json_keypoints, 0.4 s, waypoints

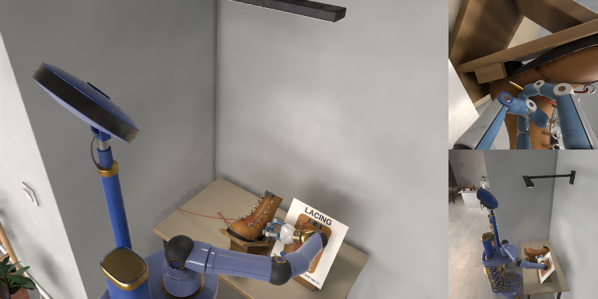R 509 -78 931, -12 93 -33, -5 33 94, 13, tips 0 27 98, 7 4 134, -7 4 134. Base. Camera -517 -618 2174, 65 50 -57, 62 -79 2
{"arm": {"points": [523.5, -189.8, 971.4, 510.0, -83.1, 915.7, 508.4, -72.2, 946.7], "thumb": [0.0, 27.0, 97.6], "index": [7.0, 4.4, 133.5], "middle": [-7.1, 4.0, 133.7]}, "base": [0.0, 0.0, 0.000]}

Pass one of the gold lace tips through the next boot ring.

{"arm": {"points": [523.9, -189.4, 971.1, 509.6, -80.5, 921.6, 508.7, -73.9, 940.4], "thumb": [0.0, 28.1, 99.6], "index": [1.0, 0.4, 128.5], "middle": [-2.1, 1.0, 130.7]}}
